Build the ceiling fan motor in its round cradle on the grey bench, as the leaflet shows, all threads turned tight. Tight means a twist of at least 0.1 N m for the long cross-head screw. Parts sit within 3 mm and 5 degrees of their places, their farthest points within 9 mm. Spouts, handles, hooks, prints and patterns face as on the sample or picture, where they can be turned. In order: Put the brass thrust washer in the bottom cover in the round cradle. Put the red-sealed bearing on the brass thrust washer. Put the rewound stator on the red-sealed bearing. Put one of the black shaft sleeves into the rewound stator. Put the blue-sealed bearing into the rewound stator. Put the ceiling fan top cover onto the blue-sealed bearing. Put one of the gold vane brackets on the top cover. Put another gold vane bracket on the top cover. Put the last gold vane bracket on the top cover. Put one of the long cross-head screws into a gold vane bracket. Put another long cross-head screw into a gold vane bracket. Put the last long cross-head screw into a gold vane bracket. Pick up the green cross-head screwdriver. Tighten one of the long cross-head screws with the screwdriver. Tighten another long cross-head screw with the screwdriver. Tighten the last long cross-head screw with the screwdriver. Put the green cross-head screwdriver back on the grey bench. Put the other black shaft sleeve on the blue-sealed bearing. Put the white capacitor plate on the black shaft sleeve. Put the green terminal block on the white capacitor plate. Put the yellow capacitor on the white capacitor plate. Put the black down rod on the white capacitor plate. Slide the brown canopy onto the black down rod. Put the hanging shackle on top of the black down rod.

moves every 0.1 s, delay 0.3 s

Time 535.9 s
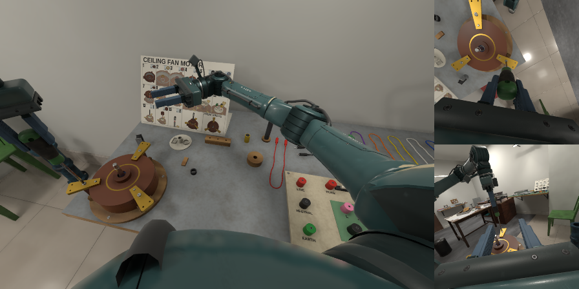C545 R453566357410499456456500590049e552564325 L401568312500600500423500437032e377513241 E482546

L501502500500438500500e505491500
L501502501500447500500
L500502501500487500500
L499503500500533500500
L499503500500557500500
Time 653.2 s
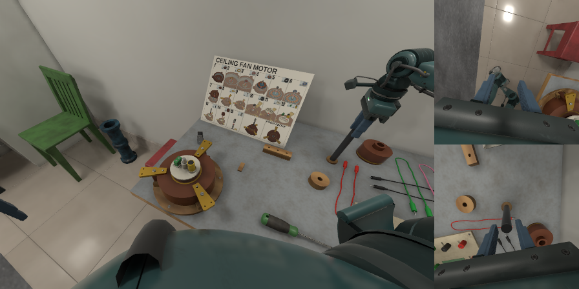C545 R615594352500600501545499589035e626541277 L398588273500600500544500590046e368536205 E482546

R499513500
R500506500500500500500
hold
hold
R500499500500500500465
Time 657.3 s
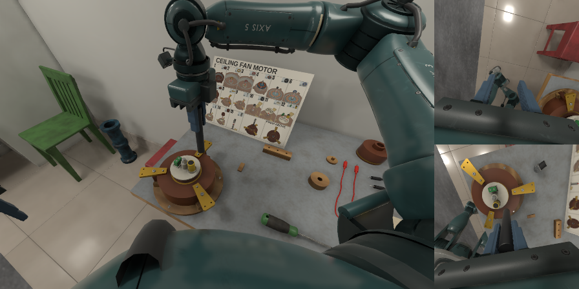C545 R485569329499600499545501589021e563519325 L398588273500600500544500590046e368536205 E482546

R494513499
R499509500
R500503500
hold
hold
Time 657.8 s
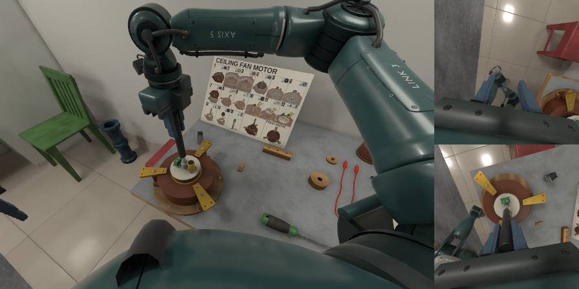C545 R474572327499600499545501589021e550520326 L398588273500600500544500590046e368536205 E482546

R500503500e501498499
R501508500
R501511500
R500511500
R500511500
R500510500
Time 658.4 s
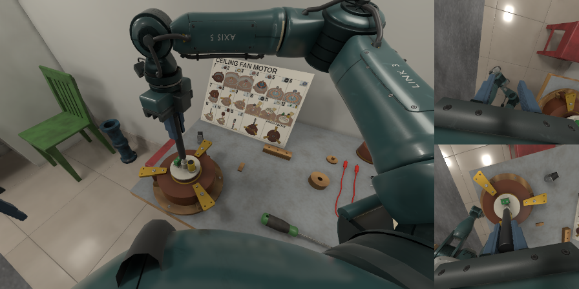C545 R474574327499600500545501589021e550520326 L398588273500600500544500590046e368536205 E482546

R500506500
hold
hold
R500505500
R500509500
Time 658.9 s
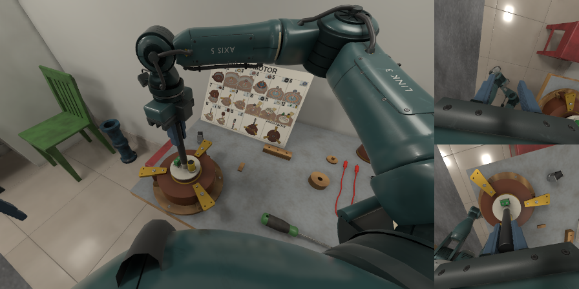C545 R474579327499600500545501589021e550522327 L398588273500600500544500590046e368536205 E482546

R500513500
R500517500
hold
hold
R500511500
R500505500
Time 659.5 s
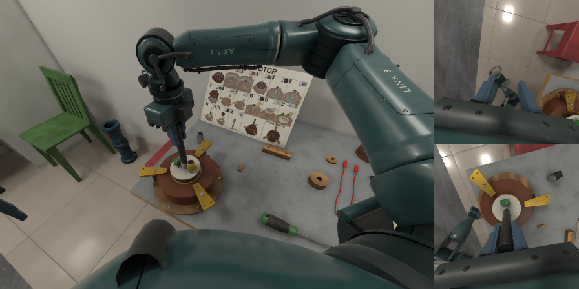C545 R473580327499600500545500589021e550523327 L398588273500600500544500590046e367536206 E482546

R500501500
R500498500
R500497500
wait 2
R500497500500500500510
R500497500500500500508
hold
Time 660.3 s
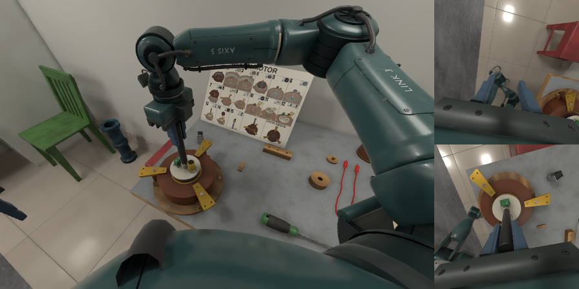C546 R474579327499600500545501589021e550522327 L398588273500600500544500590046e368536205 E482546

hold
R500495500
R500484500
R500472500
R500462499
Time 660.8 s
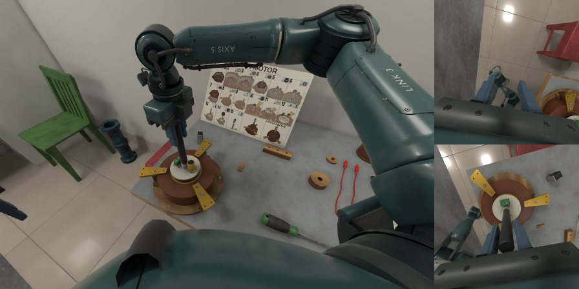C545 R474578327499600500545501589029e550522327 L398588273500600500544500590046e368536205 E482546

R503461502
R509467506499498499500
R521478515498497497522
R534490524498495495500
R544500529498494494500
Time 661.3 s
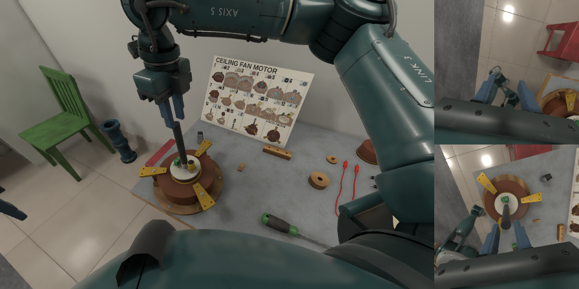C545 R475562327499600500545501590029e550516325 L398588273500600500544500590046e368536205 E482546

R547508530498494494500e530506500
R547513529497494494500e529507499
R548515528498494494500e527503497
R549516526498493493500e526501495
R549515524498493493500e525501494
